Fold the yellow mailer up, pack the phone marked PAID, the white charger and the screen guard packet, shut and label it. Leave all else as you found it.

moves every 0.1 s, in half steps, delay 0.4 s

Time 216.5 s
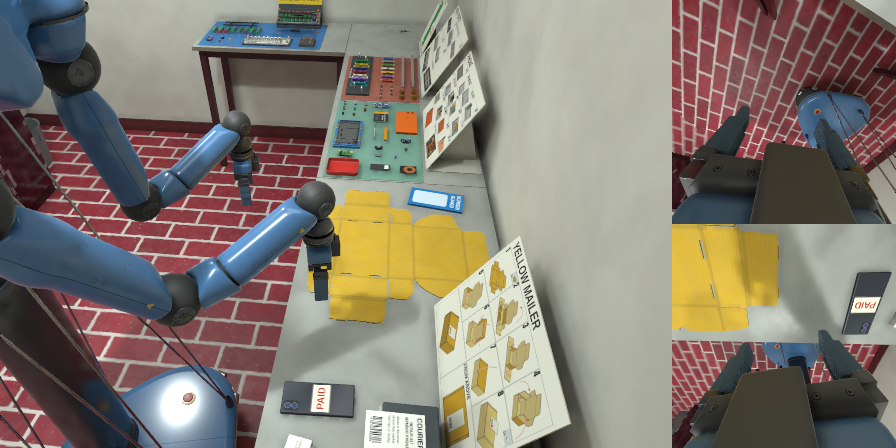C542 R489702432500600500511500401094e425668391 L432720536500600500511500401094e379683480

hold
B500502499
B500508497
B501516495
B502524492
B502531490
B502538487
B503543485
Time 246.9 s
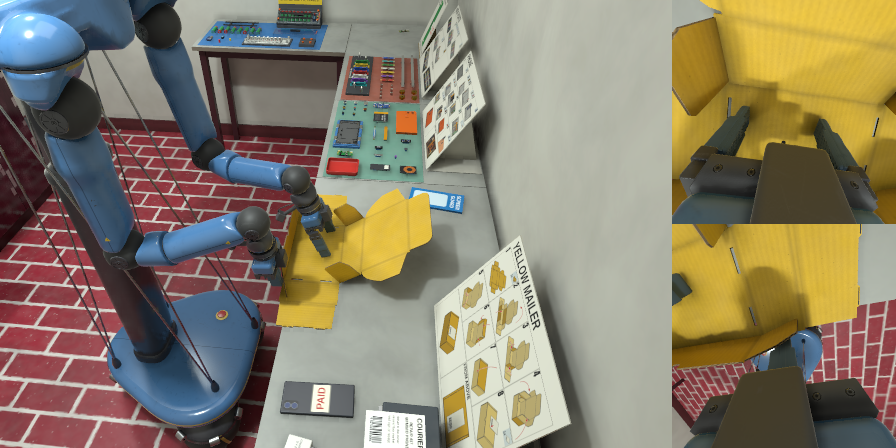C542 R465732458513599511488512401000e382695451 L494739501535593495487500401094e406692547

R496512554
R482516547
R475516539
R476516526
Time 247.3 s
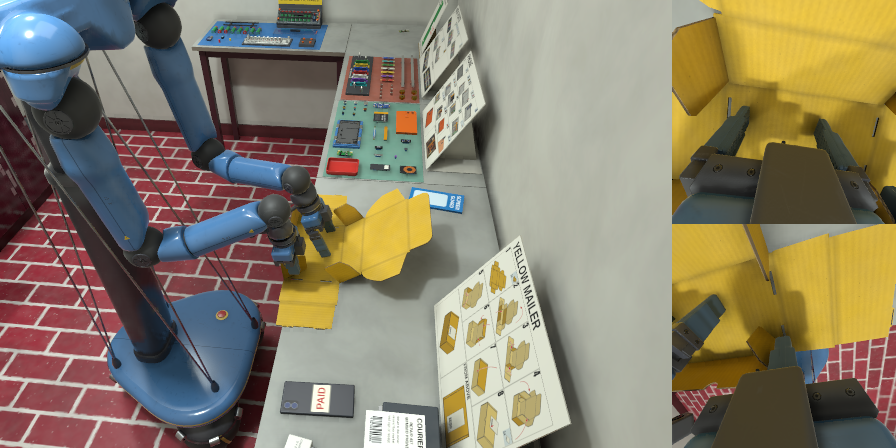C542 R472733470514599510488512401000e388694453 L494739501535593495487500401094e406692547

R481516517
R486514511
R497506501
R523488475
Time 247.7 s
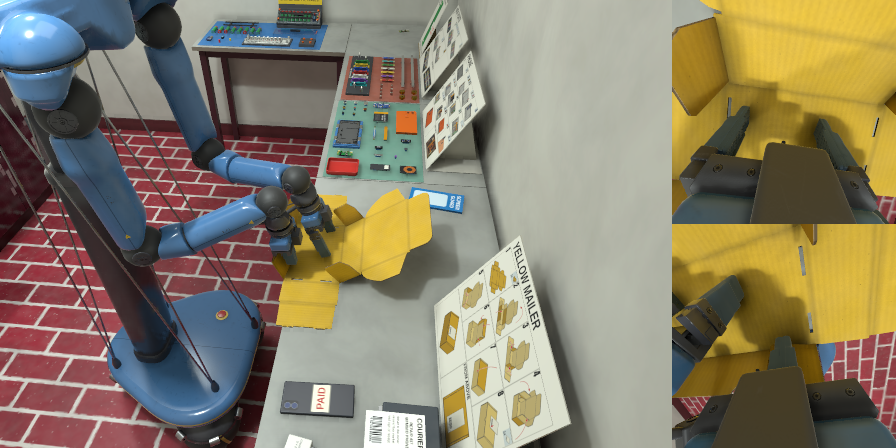C542 R467735480514598510488512401000e384695453 L494739501535593495487500401094e406692547

R542468449501502498500
R527448431508504488500
R493438428514504476500
R449432444512506466500
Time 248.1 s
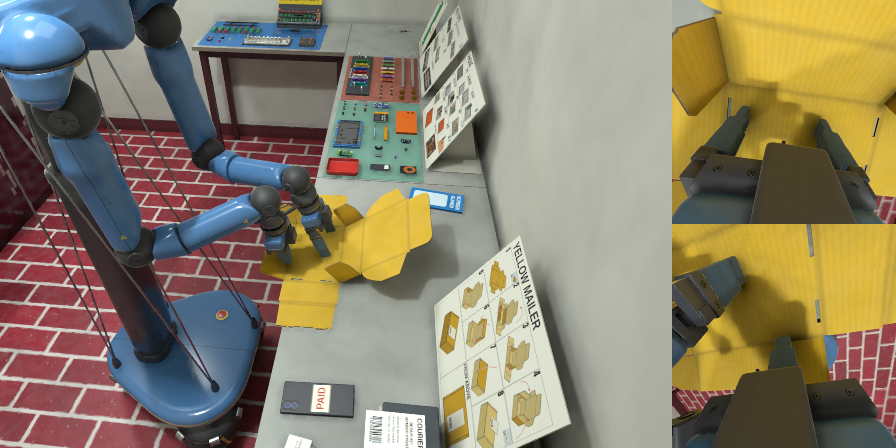C542 R465736481514598510488512401000e384695453 L494739501535593495487500401094e406692547

R429434468501508461540
R475460492482508458540
R538490509469510458540
R567504517464506458540
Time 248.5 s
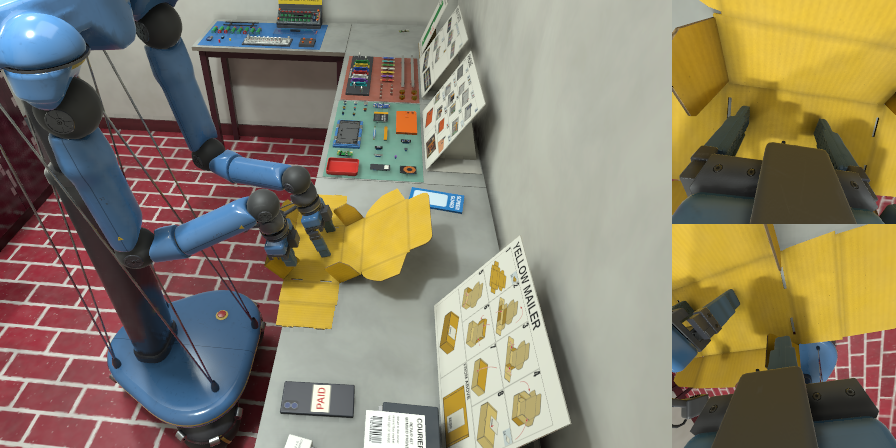C542 R467724466527595517488521403000e373695451 L494739501535594495487500401094e406692547

R566504516466502459538
R540500513478500472500
R517500506
R508502502497500496500
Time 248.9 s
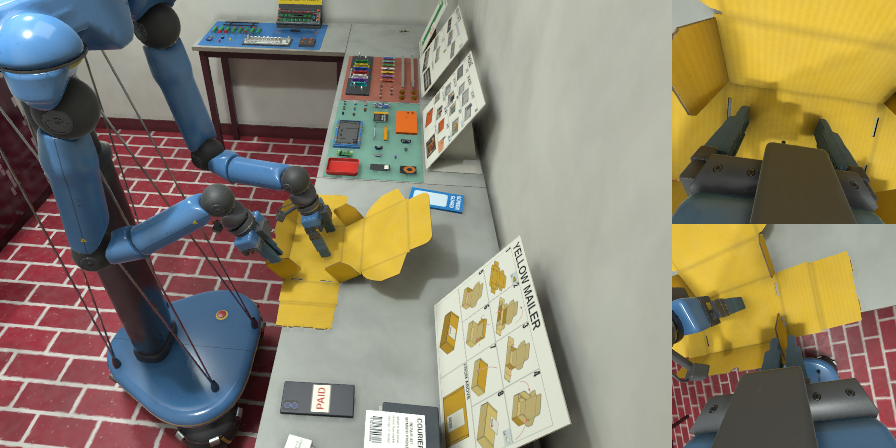C542 R465717465556583502487511401025e360693446 L494739501536593495487500401094e406692547

R504502500
hold
hold
R513526495500496500500
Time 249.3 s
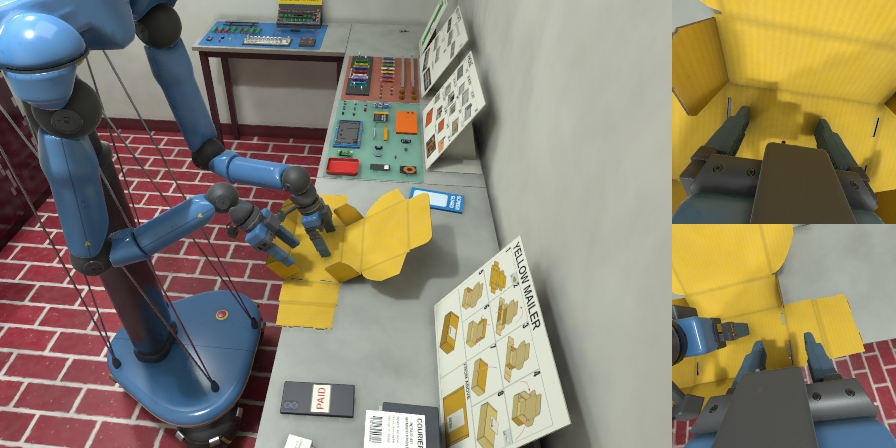C542 R472717468569572491487500401056e360693445 L494739501535593495487500401094e406692547

R521550493500494500500
R516562494502496501500
R507562499
R504554500
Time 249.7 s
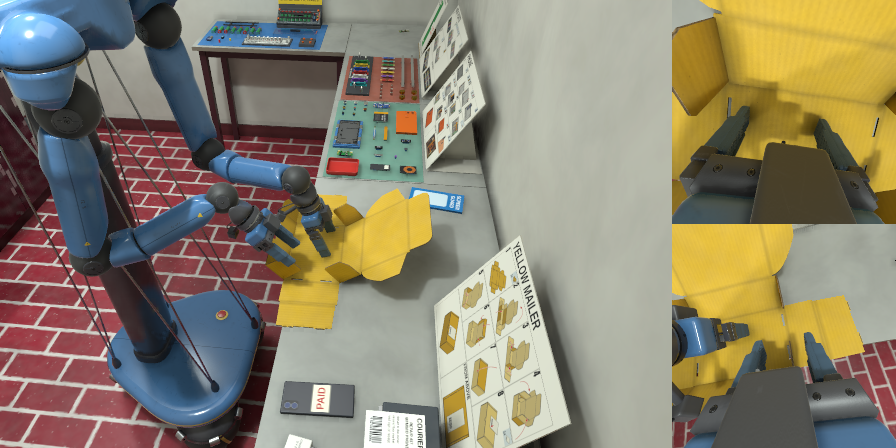C542 R472717468569572491488499401056e360693445 L494739501535593495487500401094e406692547

R509540500
R521526497499498506500
R533518496501498512500
R539514497502500514500
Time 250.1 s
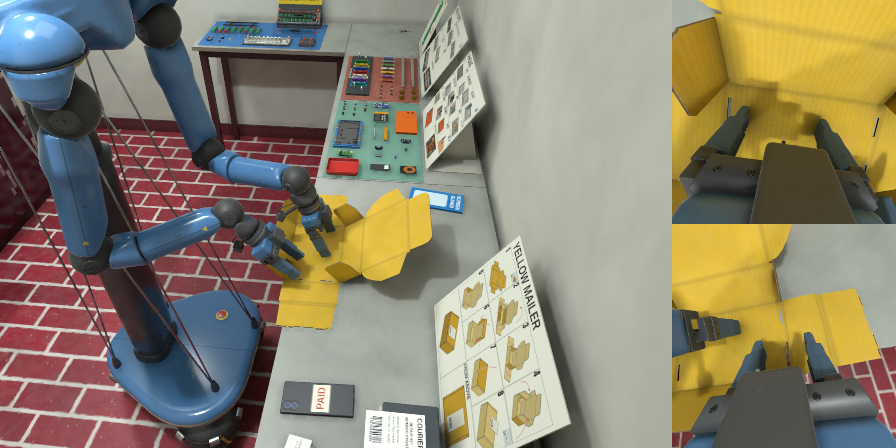C542 R475730467569572493490500400056e359693445 L494739501535593495487500401094e406692547

R539516497502500514500
R540516495501500512500
R538516494 L496522503
R533514496500502504500 L491498505
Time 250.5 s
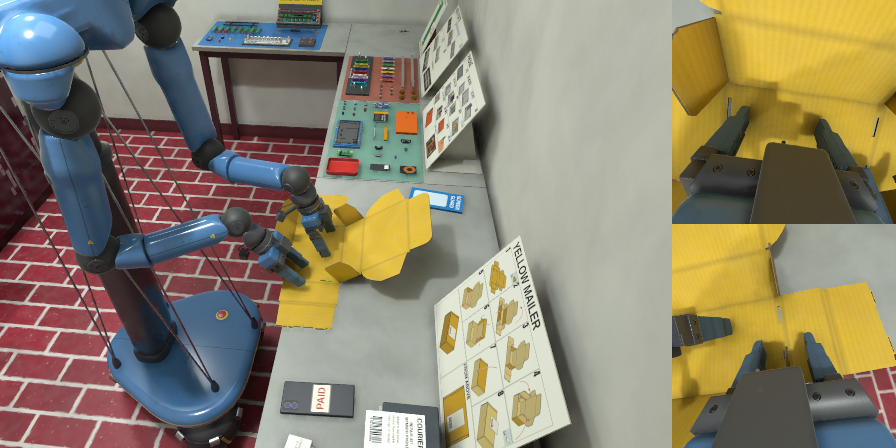C542 R479735466566575494491500400056e366694448 L494739501535593495487500401094e406692547

R521512497500500504500 L481472507501500507500
R510506498 L472456513502500519500
L466460526502498532460
L478472551504498538460
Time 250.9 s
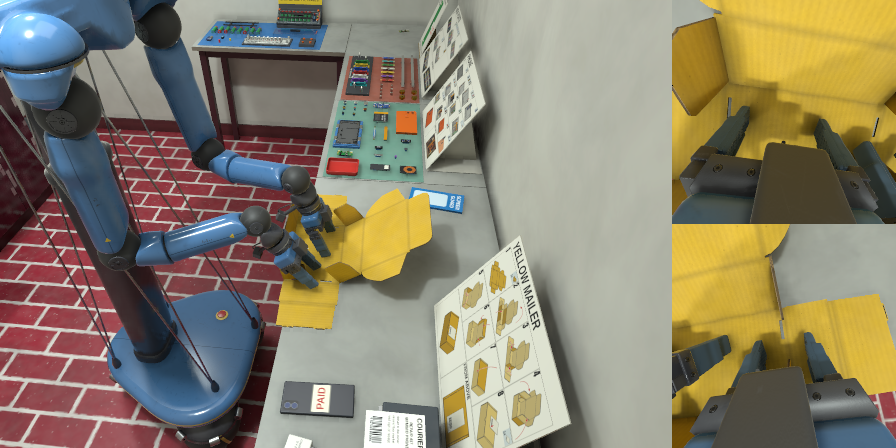C542 R487737466560580494491500400056e376695451 L493739501535594495487500401094e406693547

L496482573505498536460
R502502501 L509490582503498530500
L516492577502498523460
L522496546503498517469
